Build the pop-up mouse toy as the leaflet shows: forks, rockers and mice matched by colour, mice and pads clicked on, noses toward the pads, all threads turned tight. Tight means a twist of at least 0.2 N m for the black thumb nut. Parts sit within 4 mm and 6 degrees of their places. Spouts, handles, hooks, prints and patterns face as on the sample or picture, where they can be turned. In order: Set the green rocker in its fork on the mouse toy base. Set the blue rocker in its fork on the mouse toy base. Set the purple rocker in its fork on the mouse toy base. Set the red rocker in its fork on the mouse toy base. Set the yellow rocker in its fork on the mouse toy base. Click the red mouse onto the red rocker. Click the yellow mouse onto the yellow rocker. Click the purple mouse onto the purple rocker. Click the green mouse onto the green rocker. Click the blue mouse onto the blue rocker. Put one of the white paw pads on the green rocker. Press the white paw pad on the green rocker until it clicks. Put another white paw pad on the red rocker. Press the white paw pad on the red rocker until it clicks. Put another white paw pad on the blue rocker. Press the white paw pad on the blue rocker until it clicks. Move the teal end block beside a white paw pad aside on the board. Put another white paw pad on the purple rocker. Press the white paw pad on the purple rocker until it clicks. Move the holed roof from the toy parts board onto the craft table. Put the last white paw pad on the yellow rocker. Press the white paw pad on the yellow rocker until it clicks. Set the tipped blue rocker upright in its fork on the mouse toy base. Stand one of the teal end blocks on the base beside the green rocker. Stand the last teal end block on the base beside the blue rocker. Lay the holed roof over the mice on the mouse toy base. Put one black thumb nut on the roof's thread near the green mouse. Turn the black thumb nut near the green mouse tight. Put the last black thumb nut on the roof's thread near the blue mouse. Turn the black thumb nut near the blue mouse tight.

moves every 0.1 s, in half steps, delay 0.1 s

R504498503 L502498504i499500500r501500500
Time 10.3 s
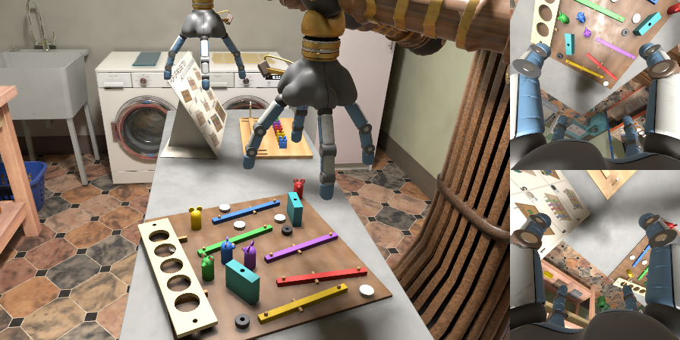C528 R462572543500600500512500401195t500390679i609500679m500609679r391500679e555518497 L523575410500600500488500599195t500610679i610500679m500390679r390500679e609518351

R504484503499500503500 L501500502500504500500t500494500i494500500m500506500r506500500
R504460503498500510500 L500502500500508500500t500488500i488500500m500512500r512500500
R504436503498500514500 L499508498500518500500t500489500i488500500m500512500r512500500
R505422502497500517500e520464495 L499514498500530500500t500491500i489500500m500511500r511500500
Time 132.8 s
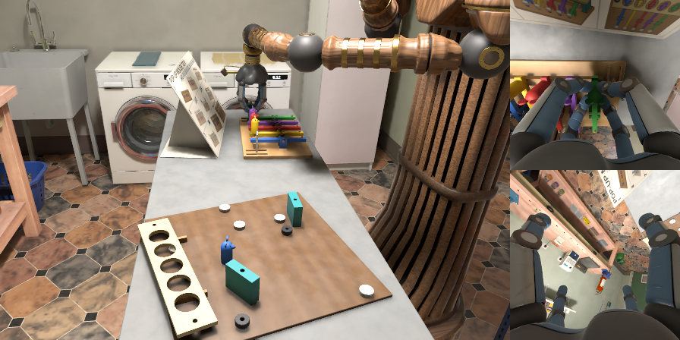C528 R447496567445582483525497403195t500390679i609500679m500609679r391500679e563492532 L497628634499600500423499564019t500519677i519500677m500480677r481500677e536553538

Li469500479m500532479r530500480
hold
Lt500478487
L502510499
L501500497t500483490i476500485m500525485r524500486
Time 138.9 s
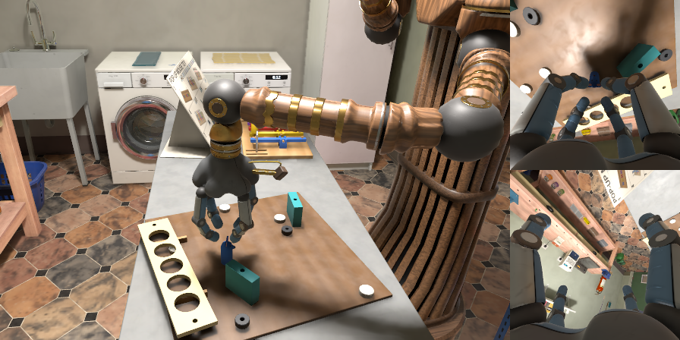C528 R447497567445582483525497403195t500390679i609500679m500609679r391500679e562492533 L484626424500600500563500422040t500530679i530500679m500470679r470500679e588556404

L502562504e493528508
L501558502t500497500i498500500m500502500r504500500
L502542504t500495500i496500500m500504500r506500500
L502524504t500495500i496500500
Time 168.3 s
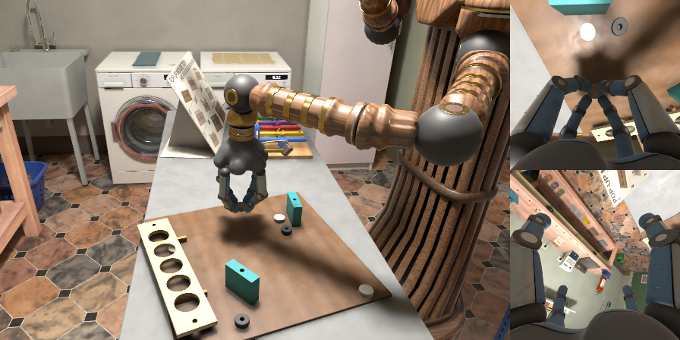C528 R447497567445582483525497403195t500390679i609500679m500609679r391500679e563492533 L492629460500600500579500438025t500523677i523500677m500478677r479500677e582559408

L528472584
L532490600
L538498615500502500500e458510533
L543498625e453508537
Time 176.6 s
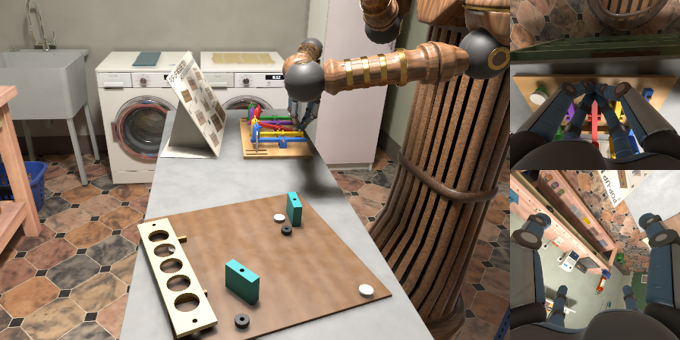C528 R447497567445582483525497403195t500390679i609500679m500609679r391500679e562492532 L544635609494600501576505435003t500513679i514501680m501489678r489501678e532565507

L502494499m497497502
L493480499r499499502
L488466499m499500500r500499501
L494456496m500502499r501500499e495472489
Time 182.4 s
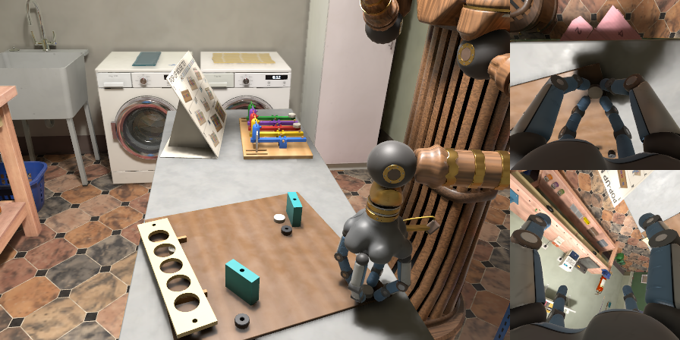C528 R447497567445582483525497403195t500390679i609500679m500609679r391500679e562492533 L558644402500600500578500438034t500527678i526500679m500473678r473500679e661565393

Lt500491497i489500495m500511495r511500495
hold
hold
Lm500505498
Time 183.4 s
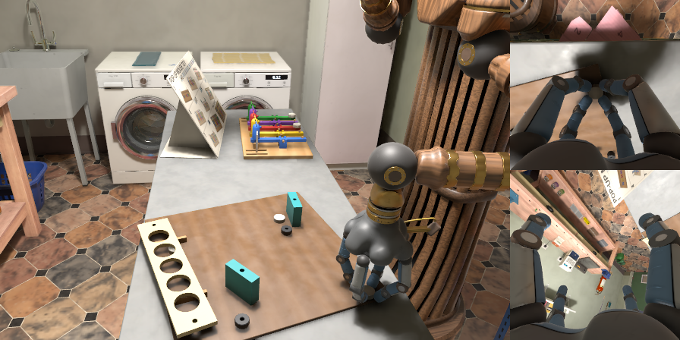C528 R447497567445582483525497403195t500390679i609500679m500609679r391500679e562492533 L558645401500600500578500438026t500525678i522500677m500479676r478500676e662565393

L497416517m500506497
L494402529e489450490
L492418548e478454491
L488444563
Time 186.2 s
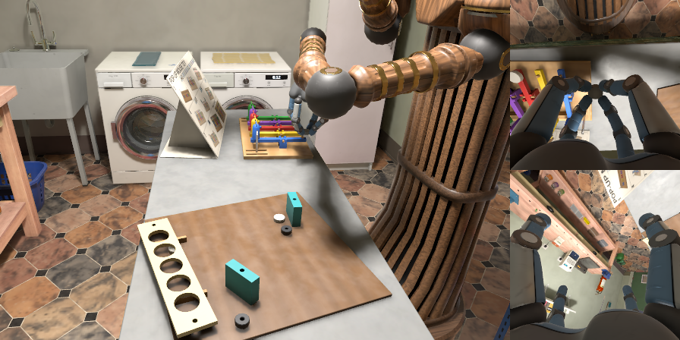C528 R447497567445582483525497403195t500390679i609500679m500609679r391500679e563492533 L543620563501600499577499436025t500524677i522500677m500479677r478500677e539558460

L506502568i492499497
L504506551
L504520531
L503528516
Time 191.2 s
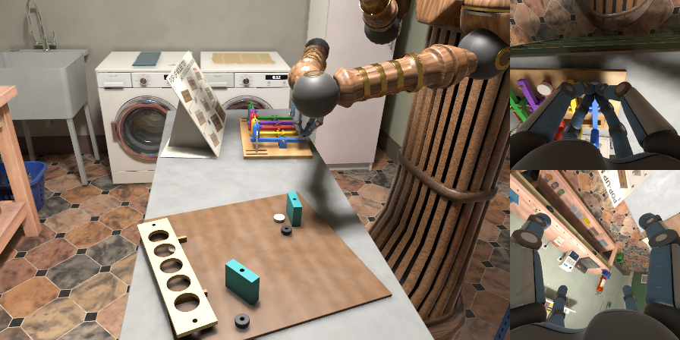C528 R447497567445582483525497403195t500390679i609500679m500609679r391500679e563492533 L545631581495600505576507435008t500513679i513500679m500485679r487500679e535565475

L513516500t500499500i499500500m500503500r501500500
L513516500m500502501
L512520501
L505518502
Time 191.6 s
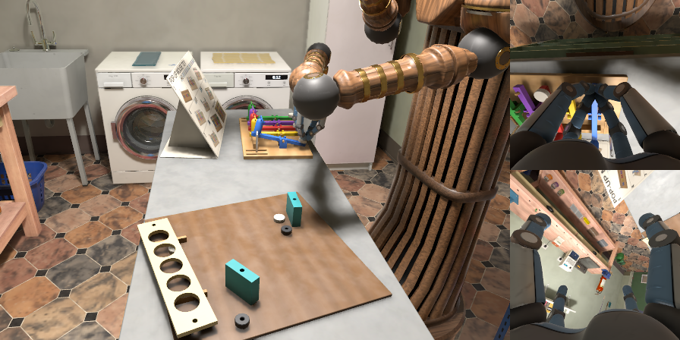C528 R447497567445582483525497403195t500390679i609500679m500609679r391500679e563492532 L547634581495600505576507435006t500512680i513500679m500487679r487500679e535566475

L503520501r501500500
L503526501
L504530500t500499499
hold
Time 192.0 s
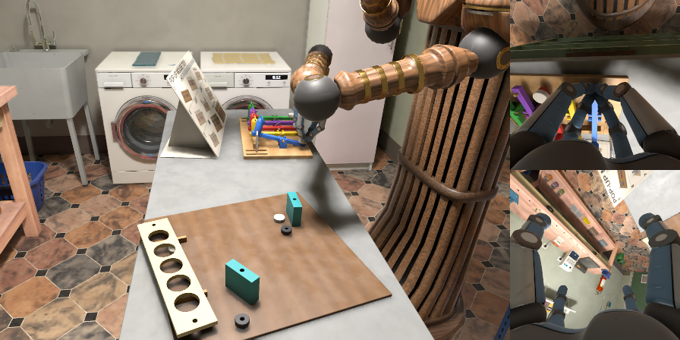C528 R447496567445582483525497403195t500390679i609500679m500609679r391500679e563492532 L547635581493600505576509435004t500513680i513500679m501489678r489500678e536567475

hold
L503512501r498499501
L503498501r498499502
L496484500m499499501
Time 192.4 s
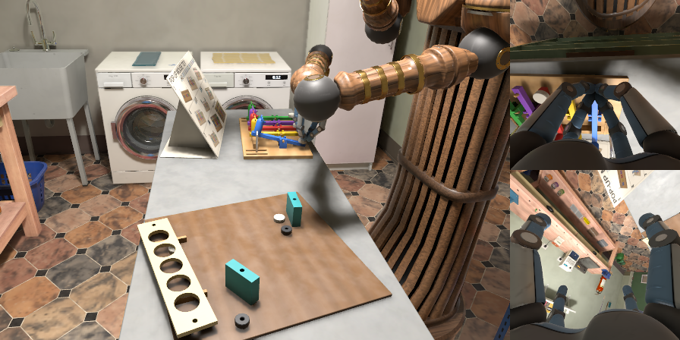C528 R447497567445582483525497403195t500390679i609500679m500609679r391500679e562492532 L547635581494600505576508435005t500513679i513500679m500489678r489500678e536567475

L488472499e497480495
L492460497r501500500e496468495
L497452493500502500500t500502499i502500499m500498499r498500499e498474492
L498452481498508501500t500507499i507500499m500493499r493500499e501476479
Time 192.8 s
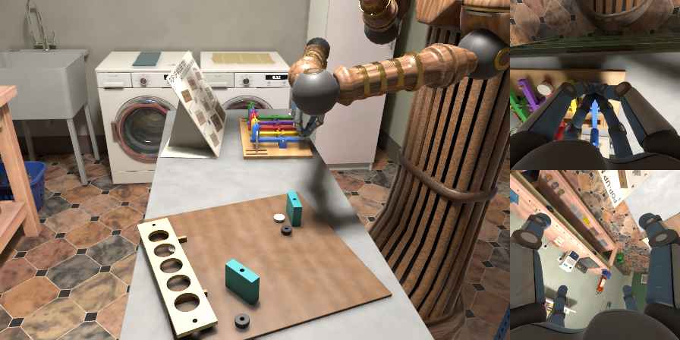C528 R447497567445582483525497403195t500390679i609500679m500609679r391500679e563492533 L545628580494600505576507435006t500513679i513500679m500487680r487500680e535563475

L497458466497514499500t500513500i513500500m500488499r487500499e505472464
L492474446497520499500t500516500i517500500m500483500r483500500
L488490428498528501500t500517501i518500501m500482501r481500501
L486498409497534499500t500512500
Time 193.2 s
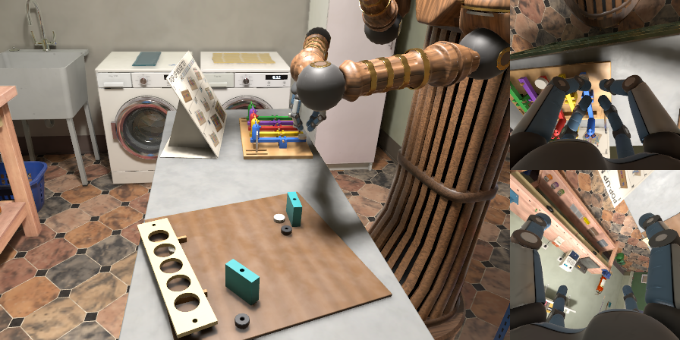C528 R447497567445582483525497403195t500390679i609500679m500609679r391500679e563492533 L543621571495600504567507426033t500527679i526500678m500474678r474500678e536558467

L486498394496540500500e547490389
L485498383496546500500r497500500e559484382
L482496376496548500500e571484383
L481496374496548500500e580486387
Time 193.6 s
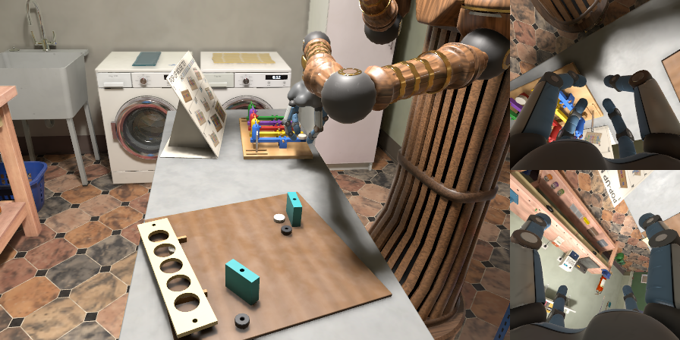C528 R447497567445582483525497403195t500390679i609500679m500609679r391500679e563492533 L539621546496600504539505408053t500537679i536500679m500464679r464500679e547556444

L481496374495548498500e584488396
L481498374495550498500e589486403
L479496375496550500500e591482415
L479496375496548500500e592482423
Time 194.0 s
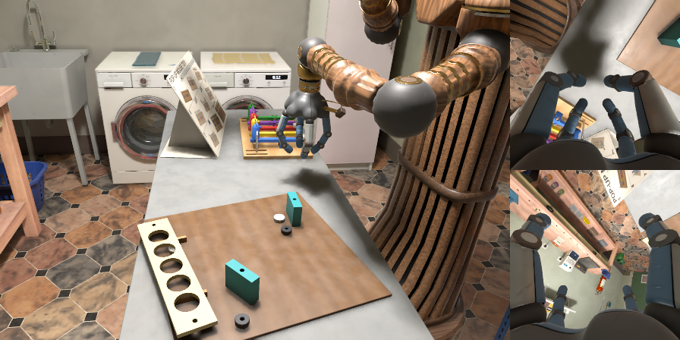C528 R447497567445582483525497403195t500390679i609500679m500609679r391500679e563492533 L535620517498600503502503400053t500537679i536500679m500464679r464500679e566553420

L480496377496548500500
L481496381496548500500
L481494385496546500500
L483496398496542500500e562488468
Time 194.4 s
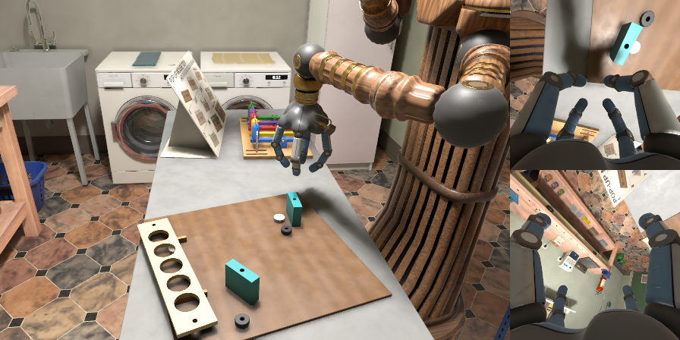C528 R447496567445582483525497403195t500390679i609500679m500609679r391500679e562492533 L531620493499600502470502405053t500537679i536500679m500464679r464500679e587550404

L486498414496534500500e549488477
L491500434497526499500e535492486
L492504451497520499500
L494518469498514501500
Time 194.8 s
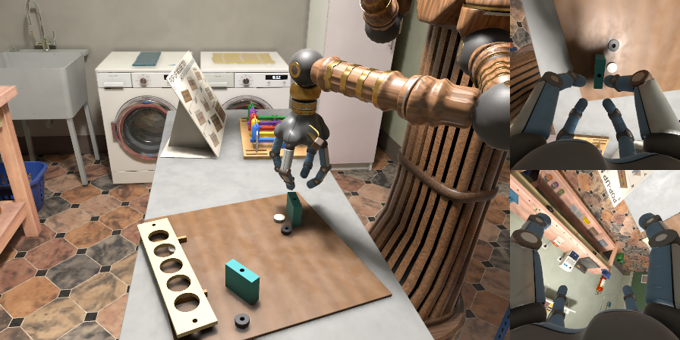C528 R447496567445582483525497403195t500390679i609500679m500609679r391500679e562491532 L527619471500600501444501417053t500537679i536500679m500464679r464500679e600548398

L499530485498508501500
L500518496
hold
hold
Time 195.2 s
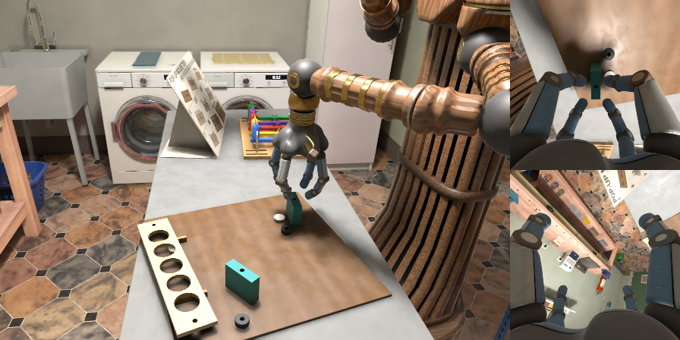C528 R447497567445582483525497403195t500390679i609500679m500609679r391500679e563491532 L526624467500600501440501420053t500537679i536500679m500464679r464500679e603550397

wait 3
L502498504
hold
hold
L502498504
hold
hold
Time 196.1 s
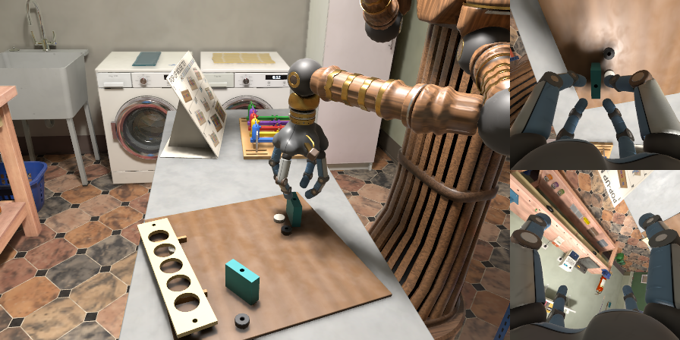C528 R447497567445582483525497403195t500390679i609500679m500609679r391500679e563491532 L526624468500600500440500420053t500537679i536500679m500464679r464500679e602550397

L502508504
L500518504
L499534503
L499544503t500497500i496500500m500504500r503500500
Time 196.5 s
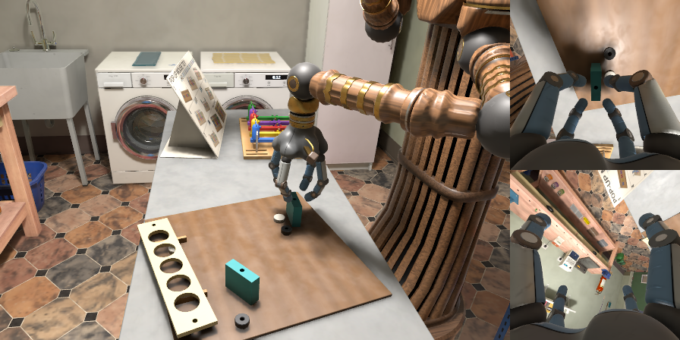C528 R447497567445582483525497403195t500390679i609500679m500609679r391500679e563491532 L526627468500600500440500420053t500537679i536500679m500464679r464500679e602551397

L501536502t500495500i494500500m500506500r505500500
L502522504t500495500r505500500
L502510504t500498500i498500500m500502500r502500500
Lt500496498i493500497m500507497r507500497
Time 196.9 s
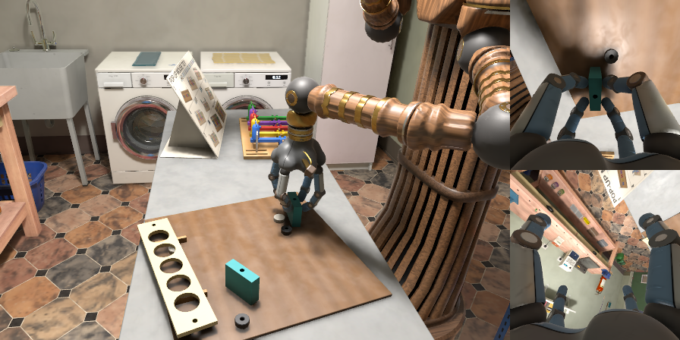C528 R447497567445582483525497403195t500390679i609500679m500609679r391500679e563491532 L526635468500600500440500420043t500532679i531500679m500469679r468500679e602556398

Lt500498500i499500500m500501500r502500500
Lt500497499i494500498m500506498r505500498
Lt500494498i490500496m500510496r510500496
Lt500489494i482500491m500518491r517500491
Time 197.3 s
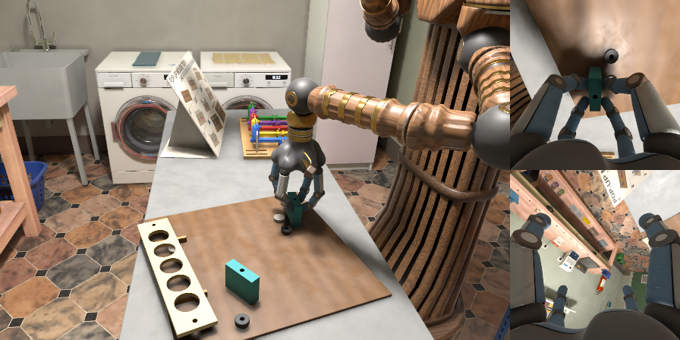C528 R447497567445582483525497403195t500390679i609500679m500609679r391500679e563491532 L526635468500600500440500420037t500529678i527500678m500472678r471500678e602557398

Lt500488494i483500491m500518491r518500491
Li485501492m499515492r515498492
Li486503493m498514493
Lr514497493
Li486504493m497514493
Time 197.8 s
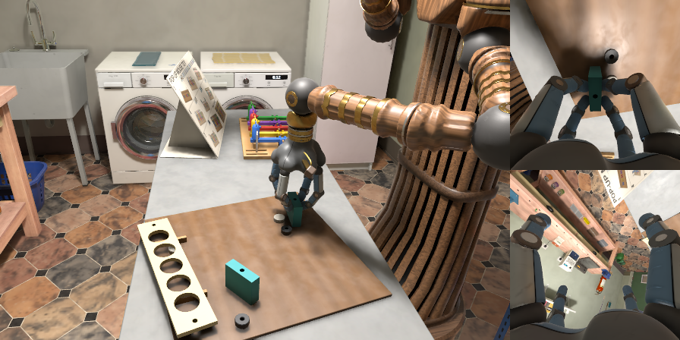C528 R447497567445582483525497403195t500390679i609500679m500609679r391500679e563491532 L526635468500600500440500420031t500527677i524498676m502476677r475502676e602557398

hold
L501494502
L502476504
L503458507i486505493m496514493r514496493
L504458518e489474501
L505466529
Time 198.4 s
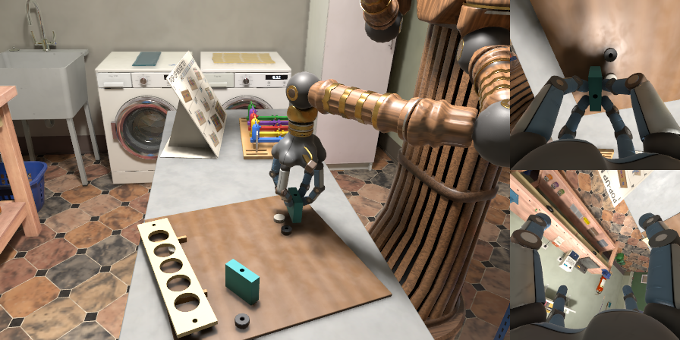C528 R447497567445582483525497403195t500390679i609500679m500609679r391500679e563491532 L526630469500600500440500420031t500527677i524498676m502476677r475502676e602554398

L506480541
L507492552i486506493m495514493r514495493
L508498560
L508500560
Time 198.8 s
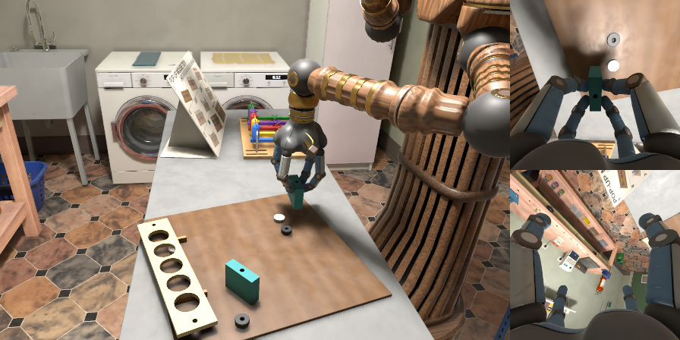C528 R447497567445582483525497403195t500390679i609500679m500609679r391500679e563491532 L527626477500600500440500420031t500527677i524499676m501476677r475502676e596552400

L509500553
L509502542i486507493m494514493r514494493
L506516526e483508510
L503528516
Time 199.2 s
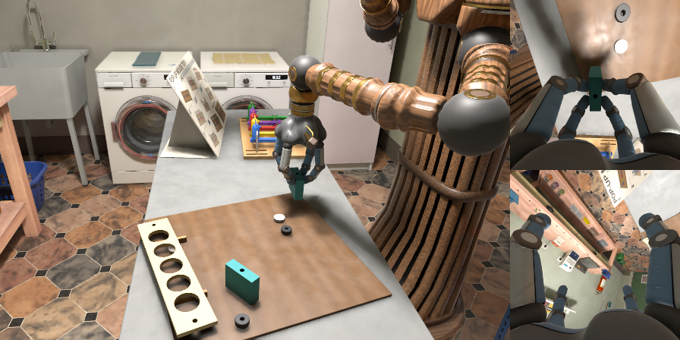C528 R447497567445582483525497403195t500390679i609500679m500609679r391500679e563491532 L529626488500600500440500420031t500527677i524499676m501476677r475501676e589553403

L502528508
L502524504i486508493m493514493
L501518502
L501514502
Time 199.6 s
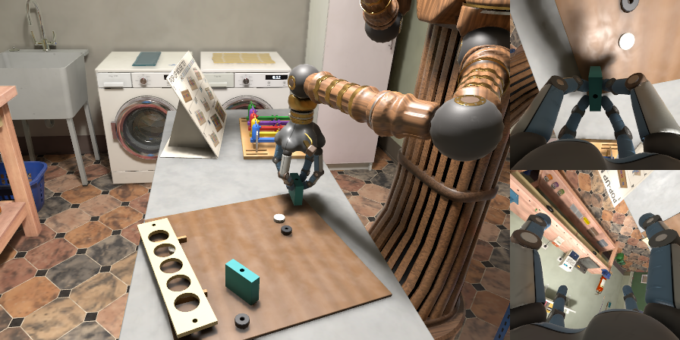C528 R447497567445582483525497403195t500390679i609500679m500609679r391500679e563491532 L529633490500600500440500420031t500527677i524499676m501476677r474501676e588557405

L501510502
L504506503i486509493
hold
hold
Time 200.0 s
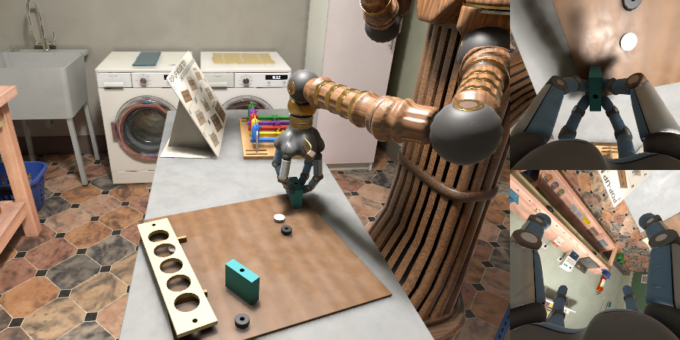C528 R447497567445582483525497403195t500390679i609500679m500609679r391500679e563491532 L529635490500600500440500420031t500527677i524499676m501476677r474501676e588558405

L501500502
Li487510493m492513493r514493493
Lt500492496i490507495m496510495r511496495
Lt500497499i496503499m498504499r504498499
Lt500501500i501500500m500499500r499500500
Lt500501500i501500500m500499500r499500500
Lt500502500i502501500m499498500r498500500
Lt500503500i502501500m499498500r498499500
Lt500503500i503501500m499497500r497499500
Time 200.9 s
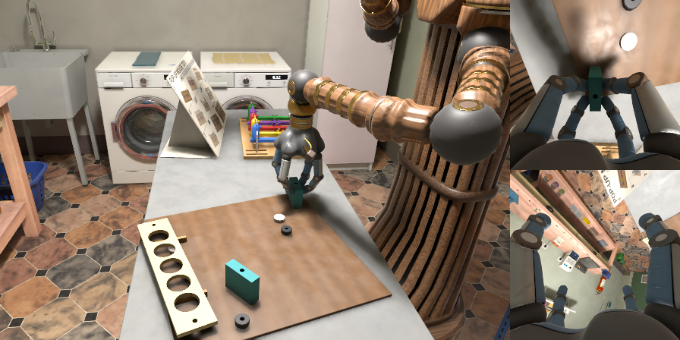C528 R447497567445582483525497403195t500390679i609500679m500609679r391500679e563491532 L529635490500600500440500420035t500529677i526498677m502474677r472502677e588558405

Lt500503500i503501500m499497500r497499500
Lt500501500
Li504500500m500496500
L502494504t500501501i504501501m500495501r498499501
L501478502t500502501i505501501m499495501r497499501
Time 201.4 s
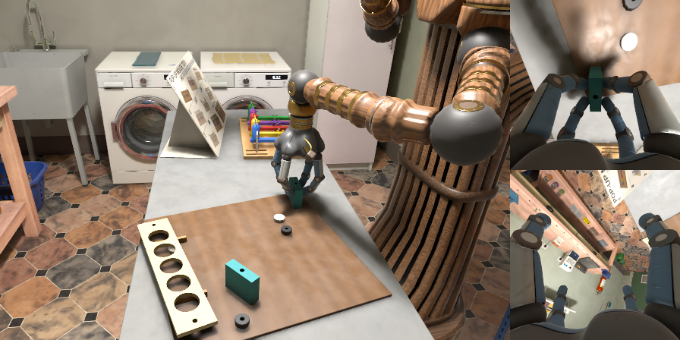C528 R447497567445582483525497403195t500390679i609500679m500609679r391500679e563491532 L529635490500600500440500420042t500532677i529499677m501471677r469501677e588558405

L501458502t500501502i501501502m499500502r499499502
L501452497500502500500t500501501i501500501m499500501r499499501
L497456493500504500500t500496499i493500498m500507498r507500498
L491474482500506500500t500497500i498500500m500502500r502500500
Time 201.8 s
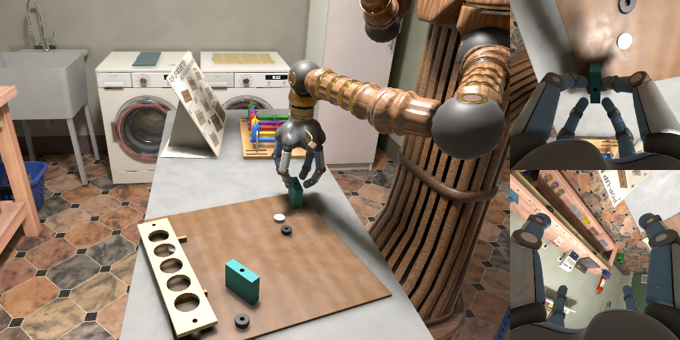C528 R447497567445582483525497403195t500390679i609500679m500609679r391500679e563491532 L529628489500600500439500421046t500534679i533500679m500468679r467500679e588555404

L486492471500510500500t500495498i494500497m500507497r506500497e514486491
L479500459500514500500t500500501i501500502m500499502r499500502
L474500450498518501500t500497499i496500499m500504499r504500499
L472500445498518501500t500493497i491500496m500509496r510500496
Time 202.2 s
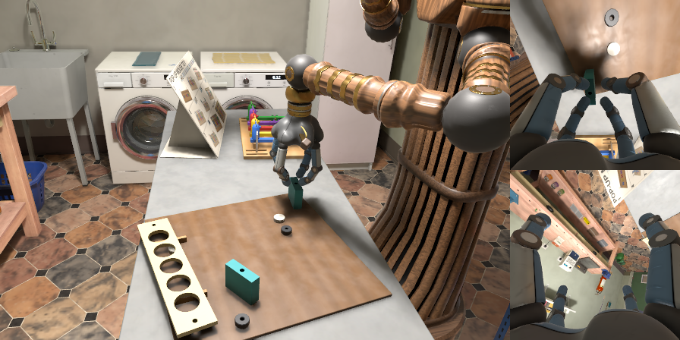C528 R447497567445582483525497403195t500390679i609500679m500609679r391500679e563491532 L525625483500600501433500425037t500529678i528500677m500473677r472500677e591551402

L472500445500518500500t500501501i502500501m500498501r498500501
L477500451500518500500m500495502
L482502462498514501500
L488518475498510501500
